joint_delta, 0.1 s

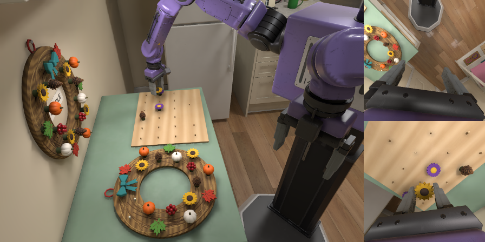R joints 142 52 -57 87 30 -39 0, 204 -700 98, 0 -1 -100, 97 23 0, 45. L joints 134 29 67 116 98 91 -133, 382 54 362, 0 0 -100, 0 100 0, 94. Torso joints 839. Base. Camera 769 146 738, -49 -59 -64, -74 67 -5

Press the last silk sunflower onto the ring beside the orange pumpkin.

R481416551574500525544490 L499499500498500500500500 B500500500
